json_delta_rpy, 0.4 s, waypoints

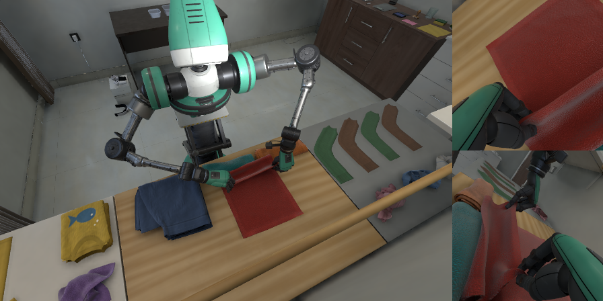R 462 -13 871, 11 35 -93, 30 88 36, 1, tips 19 39 124, 23 57 127, 5 53 126, -12 47 121, -28 49 110. L 447 232 868, -45 -10 -89, -89 0 46, 0, tips 14 -40 125, 21 -51 126, 3 -48 126, -12 -47 122, -28 -49 109. Base. Camera 894 -192 1738, -57 22 -80, 35 94 1

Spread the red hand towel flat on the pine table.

{"right": {"position": {"x": 26.6, "y": -0.6, "z": -26.5}, "rotation": {"roll": -0.1, "pitch": -0.1, "yaw": 0.2}, "grip": 0.00, "thumb": {"thumb_x": 1.1, "thumb_y": 33.7, "thumb_z": -18.1}, "index": {"index_x": -4.2, "index_y": -25.9, "index_z": -11.5}, "middle": {"middle_x": 0.2, "middle_y": -11.0, "middle_z": -6.0}, "ring": {"ring_x": 0.0, "ring_y": -0.1, "ring_z": 0.0}, "little": {"little_x": 0.1, "little_y": 0.0, "little_z": 0.0}}, "left": {"position": {"x": 26.3, "y": 5.1, "z": -22.6}, "rotation": {"roll": 0.0, "pitch": 0.1, "yaw": 0.0}, "thumb": {"thumb_x": 5.3, "thumb_y": -36.5, "thumb_z": -18.8}, "index": {"index_x": -2.2, "index_y": 20.9, "index_z": -10.0}, "middle": {"middle_x": 2.0, "middle_y": 11.7, "middle_z": -6.3}}, "base": {"forward": -0.3, "left": 0.0, "turn_left": 0.0}}
